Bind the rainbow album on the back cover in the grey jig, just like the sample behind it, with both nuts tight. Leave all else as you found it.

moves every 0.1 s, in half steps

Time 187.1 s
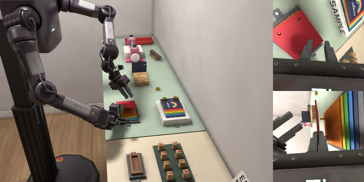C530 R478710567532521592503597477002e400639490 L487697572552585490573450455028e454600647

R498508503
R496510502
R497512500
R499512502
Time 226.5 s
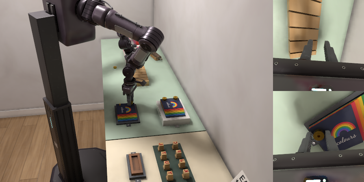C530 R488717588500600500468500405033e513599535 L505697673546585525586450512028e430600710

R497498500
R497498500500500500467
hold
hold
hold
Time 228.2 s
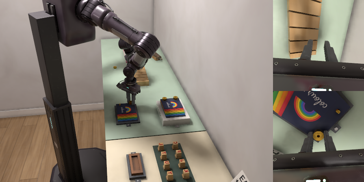C530 R489717588500600500429500571025e508604529 L504697673546585525586450512028e430600710

R498498499500610500500e495504496
R498498499500610500500
R497498500500610500500
R496498499500610500500
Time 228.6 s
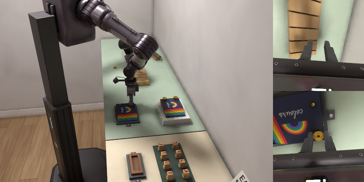C530 R489717588500600500505500600025e507605527 L505697673546585525586450512028e430600710

R496498499500610500500
R496498499500610500500
R496498499500610500500
R496498499500610500500e496504499
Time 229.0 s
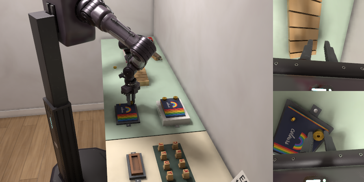C530 R489717587500600500578500563025e504606525 L505697673546585525586450512028e430600710

R494498501500610500500
R494498501500608500500
R496498502500610500500
R496498502500610500500
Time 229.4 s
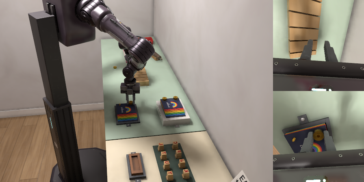C530 R488717587500600500599500485025e503607524 L505697673546585525586450512028e430600710

R496498502500610500500
R496498502500610500500
R495498504500610500500
R495498504500610500500e496508502
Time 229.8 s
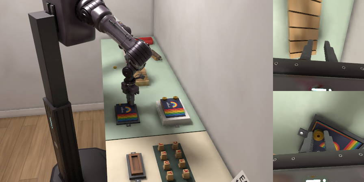C530 R488717588500600500555500417025e500610522 L504697673546585525586450512028e430600710

R496498505500610500500
R496498505500610500500
R498498503500610500500
R498498503500580500500
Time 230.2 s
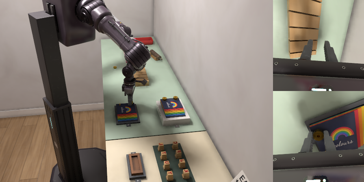C530 R488717588500600500478500402025e498611522 L504697673546585525586450512028e430600710

R496498502500536500500
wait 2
R497498500500498500510
R497498500500498500508
hold
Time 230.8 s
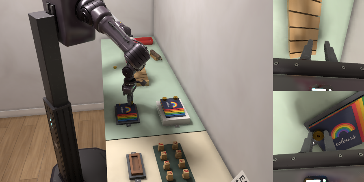C530 R488717588500600500470500404025e498612521 L505697673546585525586450512028e430600710

hold
hold
hold
R497500500500490500500
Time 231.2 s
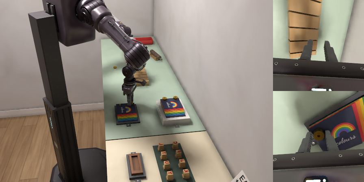C530 R488717588500600500471500404033e498612521 L504697673546585525586450512028e430600710

R497500498500450500500
R497498498500410500500
R498498499500394500500e516490509
R498498499500390500500
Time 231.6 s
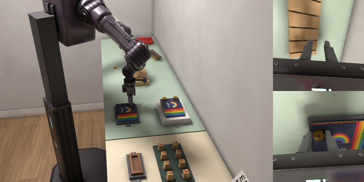C530 R488717588500600500526500404033e499610522 L504697673546585525586450512028e430600710

R498498499500390500500
R497500498500390500500
R498500499500390500500
R501498498500390500500
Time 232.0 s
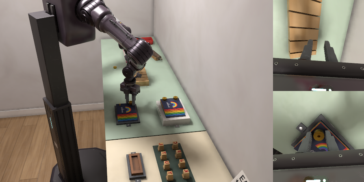C530 R488718588500600500589500455033e501609523 L504697673546585525586450512028e430600710

R500498500500390500500e514490511
R500498500501390498500
R500498500501390498500
R498500499498390499500
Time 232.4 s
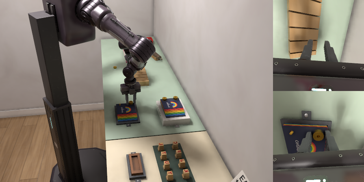C530 R488717587500600500593500536033e504606524 L505697673546585525586450512028e430600710

R499498502500392500500
R499498502500390500500
R499498502500390500500
R498500503500390500500e515494516
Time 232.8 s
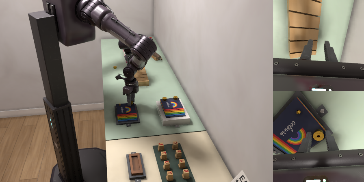C530 R489717588500600500536500593033e505606526 L504697673546585525586450512028e430600710

R498500503500390500500
R499498504500390500500
R496498502500390500500
R494498501500392500500
